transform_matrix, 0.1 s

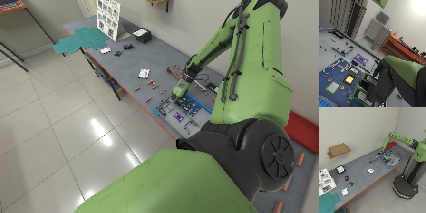R 367 -338 25, -3 3 -100, -21 98 4, 14, tips 17 26 106, 17 65 108, 6 44 70, -10 41 62. Base. Camera 108 -36 590, 44 -27 -86, -53 -85 0
matrix: -0.978 -0.206 -0.035 0.367 -0.208 0.978 0.034 -0.338 0.027 0.041 -0.999 0.025; gripper: 0.014; thumb: 0.017 0.026 0.106; index: 0.017 0.065 0.108; middle: 0.006 0.044 0.070; ring: -0.010 0.041 0.062
base: 0.000 0.000 0.000

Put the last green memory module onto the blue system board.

matrix: -0.978 -0.207 -0.023 0.367 -0.208 0.977 0.037 -0.336 0.015 0.041 -0.999 0.025; gripper: 0.011; thumb: 0.017 0.027 0.105; index: 0.018 0.061 0.107
base: 0.000 0.000 0.001
